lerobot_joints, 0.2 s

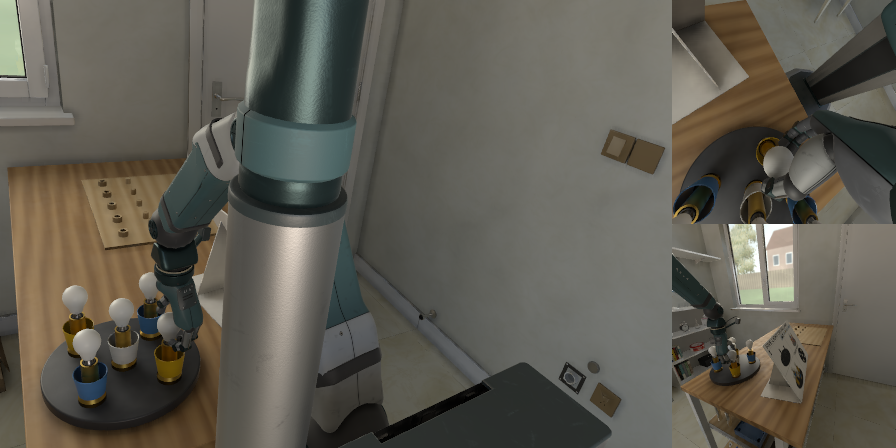R joints -6 24 115 41 170, 529 42 159, 58 17 -80, -76 -22 -61, 51, tips 15 13 124, 21 80 125, 4 79 125. Torso joints 614. Base. Camera -235 280 796, 71 -55 -44, -55 -82 14
{"j1.pos": -6.2, "j2.pos": 23.6, "j3.pos": 114.6, "j4.pos": 41.5, "j5.pos": 169.9, "grip.pos": 54, "thumb_x.pos": 14.6, "thumb_y.pos": 12.6, "thumb_z.pos": 124.3, "index_x.pos": 21.2, "index_y.pos": 79.5, "index_z.pos": 125.2, "middle_x.pos": 4.2, "middle_y.pos": 78.6, "middle_z.pos": 125.0, "t1.pos": 613.8, "forward.pos": 0.0, "left.pos": 0.0, "turn_left.pos": 0.0}

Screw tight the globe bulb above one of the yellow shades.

{"j1.pos": -6.1, "j2.pos": 23.4, "j3.pos": 114.7, "j4.pos": 41.5, "j5.pos": 169.8, "grip.pos": 54, "thumb_x.pos": 14.7, "thumb_y.pos": 13.2, "thumb_z.pos": 124.2, "index_x.pos": 21.2, "index_y.pos": 80.9, "index_z.pos": 125.2, "middle_x.pos": 4.2, "middle_y.pos": 79.8, "middle_z.pos": 125.0, "t1.pos": 613.8, "forward.pos": 0.0, "left.pos": 0.0, "turn_left.pos": 0.0}
